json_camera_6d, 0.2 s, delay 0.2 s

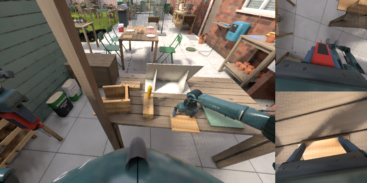R 313 168 696, 0 69 72, 100 5 -5, 110. L -397 96 350, 1 72 69, 100 -1 0, 42. Base. Head 0 44. Camera 633, 0 -72 -69
{"right": {"position": [0.313, 0.168, 0.696], "rotation": [0.068, -0.723, 0.687, 0.998, 0.049, -0.048], "gripper": 0.110}, "left": {"position": [-0.397, 0.096, 0.350], "rotation": [-0.006, -0.691, 0.722, 1.000, -0.013, -0.005], "gripper": 0.042}, "base": [0.000, 0.000, 0.000], "head": [0.000, 0.768]}

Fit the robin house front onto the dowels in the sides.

{"right": {"position": [0.313, 0.165, 0.691], "rotation": [0.069, -0.735, 0.675, 0.997, 0.062, -0.035], "gripper": 0.110}, "left": {"position": [-0.395, 0.095, 0.350], "rotation": [-0.006, -0.690, 0.724, 1.000, -0.012, -0.004], "gripper": 0.032}, "base": [0.000, 0.000, 0.000], "head": [0.000, 0.768]}
